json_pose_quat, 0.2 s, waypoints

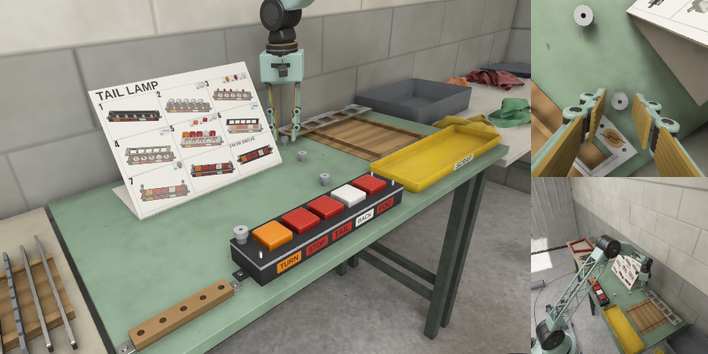R 771 -431 41, 0 0 -100, 100 2 0, 43. Base. Camera 606 619 444, 19 -86 -46, -98 -19 -5
{"arm": {"position": [0.771, -0.431, 0.041], "rotation": [0.000, -0.699, -0.715, 0.001], "gripper": 0.043}, "base": [0.000, 0.000, 0.000]}

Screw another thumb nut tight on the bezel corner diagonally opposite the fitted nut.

{"arm": {"position": [0.770, -0.430, 0.037], "rotation": [-0.001, -0.700, -0.715, 0.001]}}
